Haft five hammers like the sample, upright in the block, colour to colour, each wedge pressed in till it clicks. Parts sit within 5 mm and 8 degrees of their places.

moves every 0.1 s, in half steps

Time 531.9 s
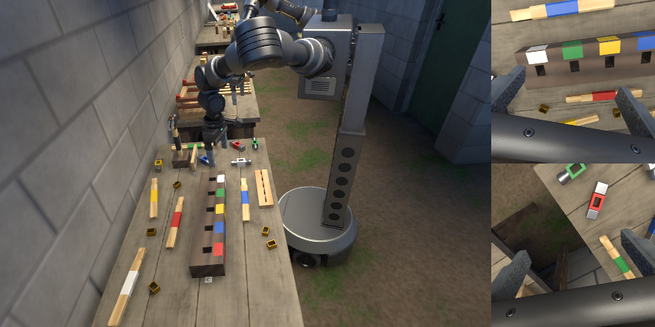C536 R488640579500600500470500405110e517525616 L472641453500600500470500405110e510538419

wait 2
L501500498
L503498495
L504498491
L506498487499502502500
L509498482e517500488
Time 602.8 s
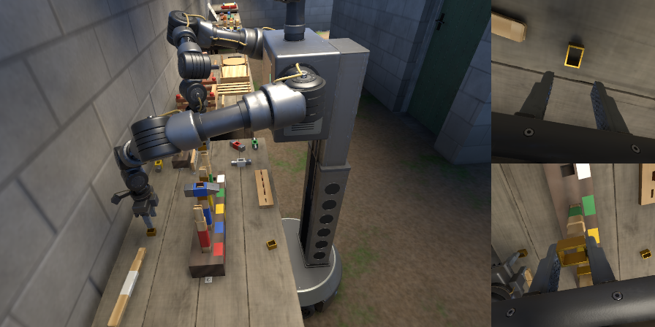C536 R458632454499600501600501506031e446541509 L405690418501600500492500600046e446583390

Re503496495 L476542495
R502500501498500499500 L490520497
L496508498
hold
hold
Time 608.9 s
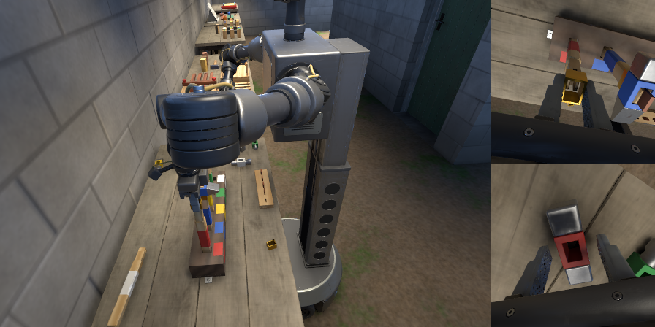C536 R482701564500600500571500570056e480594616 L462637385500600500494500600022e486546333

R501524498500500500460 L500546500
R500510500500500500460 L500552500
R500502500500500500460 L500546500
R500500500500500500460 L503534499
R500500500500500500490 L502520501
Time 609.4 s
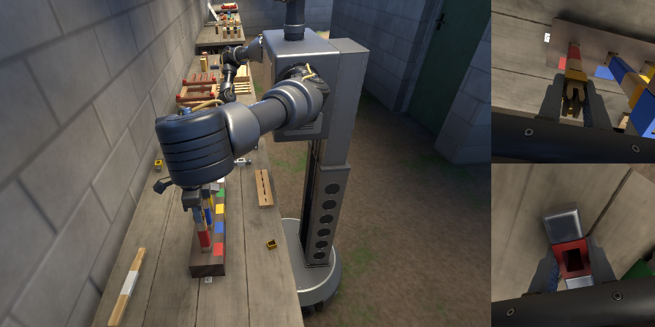C536 R482704564500600500571499570032e480596615 L462648385500600500494500600022e483553334

R500500500500500500490
R498494499500500500490 L500502500500500500518
R495484497 L498500499
R483460494
R468434489
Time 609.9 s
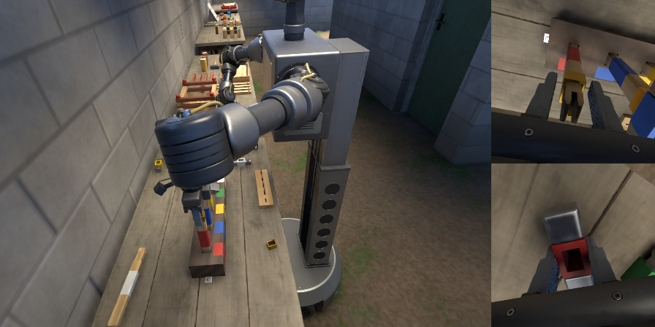C536 R481701564500600500571500570032e479594615 L462649385500600500494500600040e483554334

R452416481 L503494499
R443404472 L503486499
R439400466 L501470498
R440400464 L500448500e513460500
R443400461 L496434500
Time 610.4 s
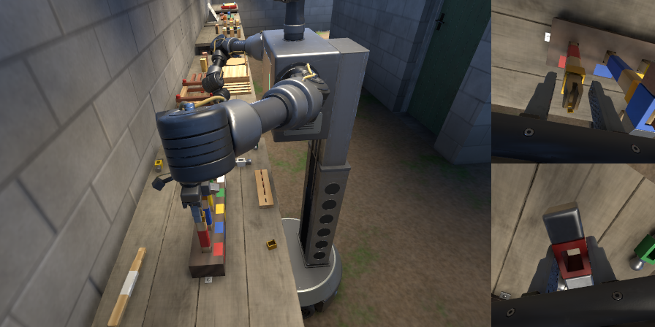C536 R467678557500600500571500570032e469580611 L462643385499600500494500600040e485550334

R447400458e452424461 L484432501
R448400457 L463440511
R448402457 L443452526
R449402455e468410451 L433460536
R449402455e474402449 L431458540
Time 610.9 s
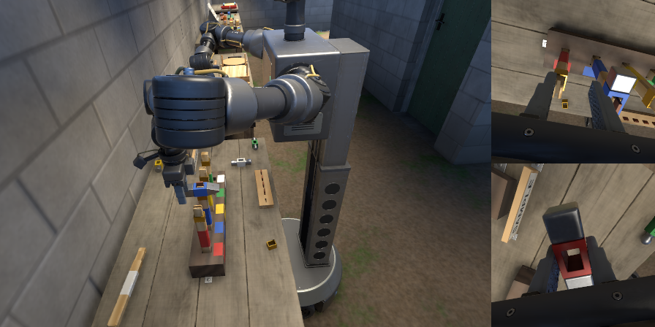C536 R453653546500600500571499570032e459560601 L452629389500600500494500600040e481540340

R451402454e482408451 L446462529
R453400450e489406450 L467470513
R453402450e493410450 L484482501
R455408451e496426454
R462426459e497448461
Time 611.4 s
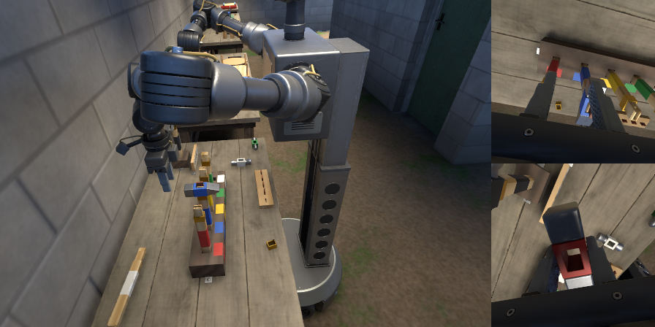C536 R442631535501600500571499570032e456538588 L443622393500600500494500600040e477535345

R472450471e497466470
R484472483e498482481
Re500494491
hold
hold
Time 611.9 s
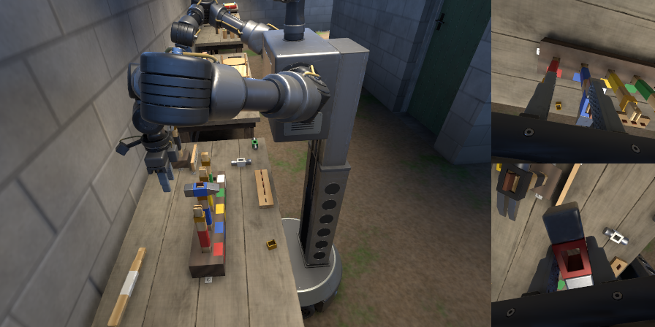C536 R437623530500600500571500570032e455534584 L443622393500600500494500600040e477535345

hold
R500494500 L501498498
R500486500e501486498 L500490500e499488502
R500472500e501472498 L500476500e499472502
R503456499e501458498 L502460501e499460502
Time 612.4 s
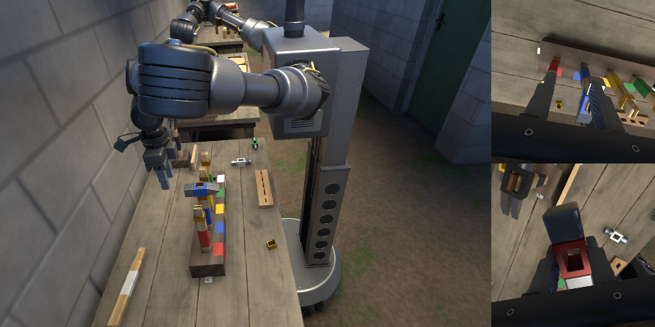C536 R436620530500600500571500570032e455531584 L443619393500600500494500600040e477533345

R503444499e503450499 L503450499e503452499
R503438499e504446500 L503444499e504450500
R502446501e503452499 L503450499e502454501
R502452501e502454501 L502456501e500456500
R500454500e500454500 L500456500e500456500
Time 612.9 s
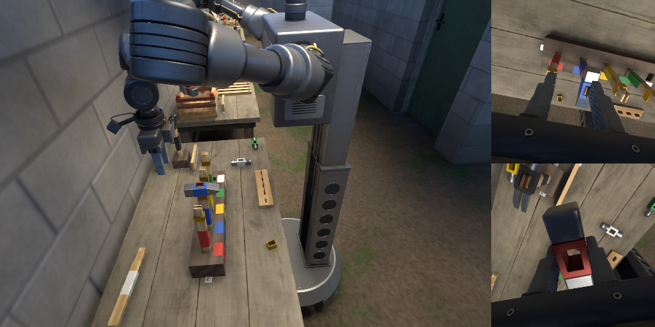C536 R437606530500600500571500570032e456519584 L443606393500600500494500600040e477520345

R500454500e501454498 L500456500e500456500
R503454499e501456498 L503458499e500458500
R503462499e496462498 L503468499e496464500
R503478499e495478497 L503484499e496478500
Re498492499 L500496500
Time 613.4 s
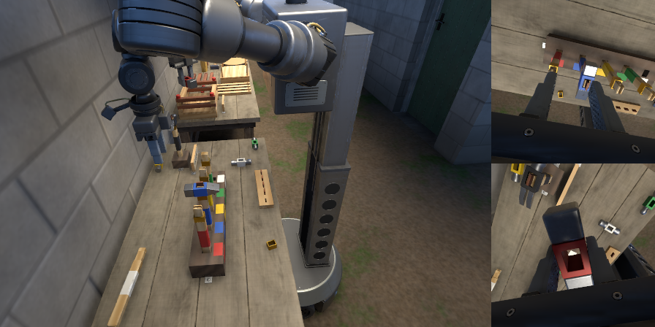C536 R437599530500600500571500570032e455509584 L443598393499600500494500600040e477511345

hold
hold
hold
hold
B500500501
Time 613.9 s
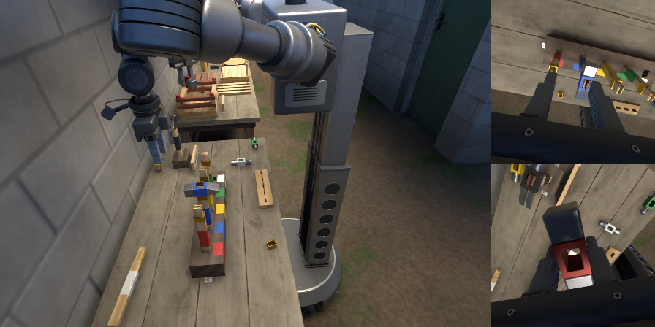C536 R437599530500600500571500570032e455509584 L443598393500600500494500600040e477511345

B500500507
B500500518
B500500529
R501494494 L503500495 B500500539
L505500494 B500500548
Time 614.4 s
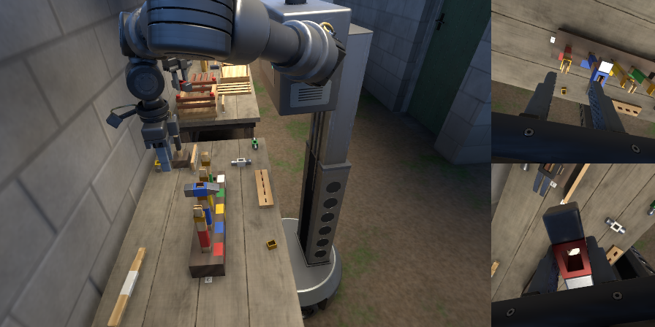C536 R432599518500600500564500577032e447509576 L452598383500600500485500599040e488511340

B501500556
B501500563
R501494498 B500500569
L503500499 B500500574
B500500577
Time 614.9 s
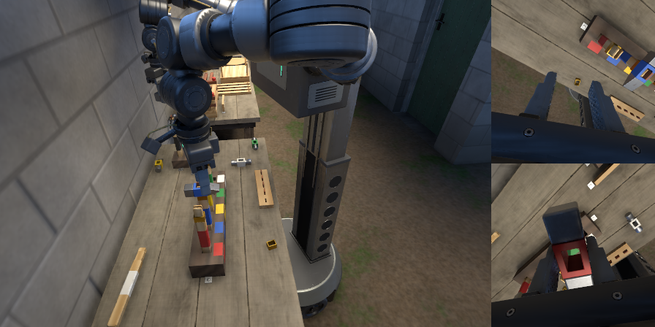C536 R425599490500600500545500589032e425509547 L475598363500600500463500593040e523511328

B500500579
L503498499 B501500580
B501500578
B500500576
B500500573
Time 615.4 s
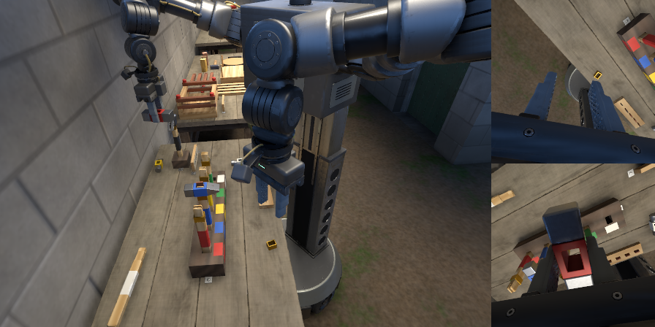C536 R427599448500600500514500599032e410509506 L516598343500600500435500576040e568511326

B501500567
B500500560
B500500554
B500500544
R498496504 B500500535
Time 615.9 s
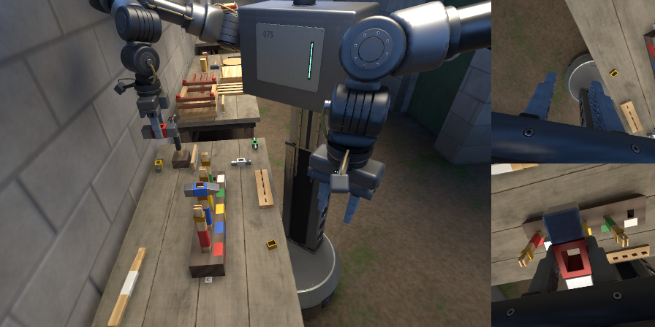C536 R436599423500600500493500600032e406509474 L544598339500600500421500561040e600511333

L498498504 B500500525
L496498503 B501500515
R500496504 B498500507
L497500501 B488500512
B472499526
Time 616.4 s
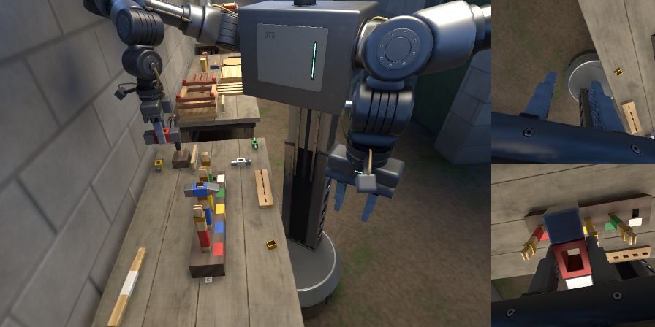C536 R439600418501600501487499599032e408510467 L552599341500600500417500556040e610511338

R508490506 B460499540
R519486511 L520494514 B457498543
L520494514 B462499537
B475499523
hold
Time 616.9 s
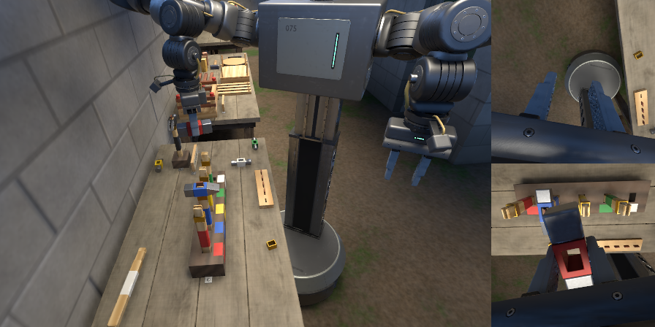C536 R461597423499600499475500597032e421509464 L583597361499600499411499545040e639511364

R477510484 L475508483
hold
hold
hold
hold
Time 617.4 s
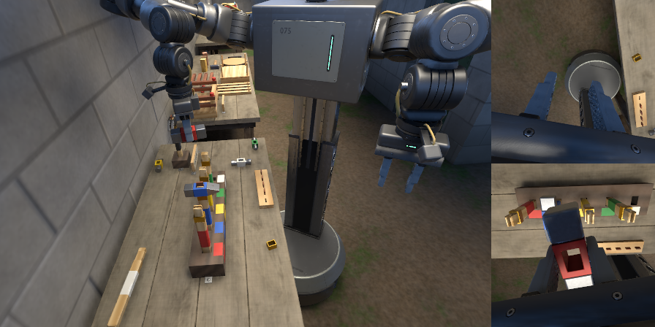C536 R458599421500600501475499597032e420510464 L579599358500600500411500545040e637511363

hold
hold
R490502493
hold
R504494502
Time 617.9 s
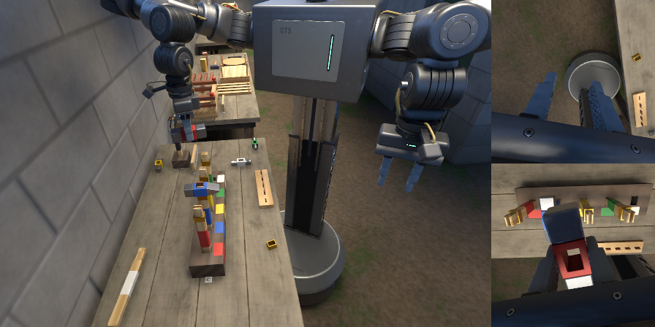C536 R457599421500600501475499597032e420510465 L579599358500600500411500545040e638511363

R510498498
R510508485499502502500
R506530461500506500500
R507548436500510500500
R510558420500512500500
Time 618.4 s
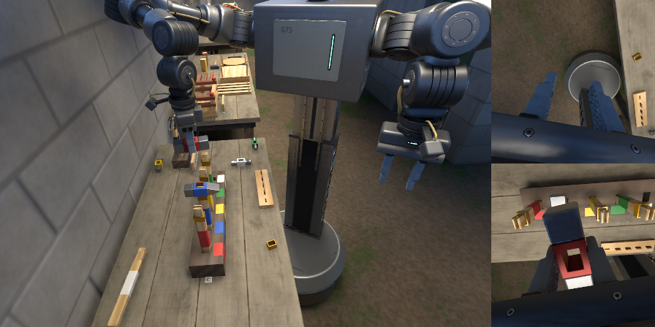C536 R459607412500600501480499598032e423514457 L579598358500600500411500545040e638511363

R513560415500512500500
R516562417498512499500
R514564418497514501500
R508564424497514501500e547548441
R503564430499512502500e546548447
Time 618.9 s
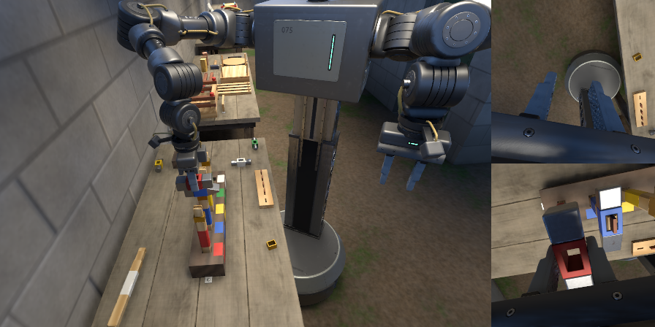C536 R462625390500600500492500600032e433528440 L580598358500600500411500545040e638511363

R500550446499508502500e534540463
R500532469498506499500e522528477
R500514487e509514491
Re504504497
hold
